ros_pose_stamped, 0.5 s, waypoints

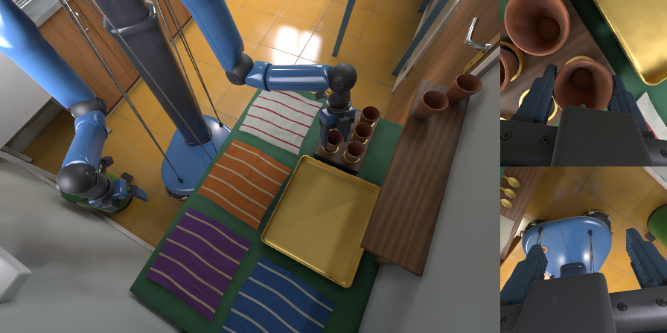R 428 -170 81, 0 0 -100, 0 -100 0, 94. L 421 540 77, 34 0 -94, 1 -100 0, 60. Base. Camera 727 216 796, -38 3 -92, 27 96 -8
right_pose: {position: {x: 0.4282, y: -0.1699, z: 0.0812}, orientation: {x: 1.000, y: 0.000, z: 0.000, w: 0.000}}
right_gripper: {position: 0.0940}
left_pose: {position: {x: 0.4207, y: 0.5397, z: 0.0766}, orientation: {x: 0.985, y: 0.006, z: 0.174, w: 0.001}}
left_gripper: {position: 0.0604}
base: {forward: 0.0000, left: 0.0000, turn_left: 0.000}

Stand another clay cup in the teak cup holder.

right_pose: {position: {x: 0.4280, y: -0.1701, z: 0.0813}, orientation: {x: 1.000, y: 0.000, z: 0.000, w: 0.000}}
left_pose: {position: {x: 0.4204, y: 0.5393, z: 0.0647}, orientation: {x: 0.985, y: 0.006, z: 0.174, w: 0.001}}
left_gripper: {position: 0.0556}
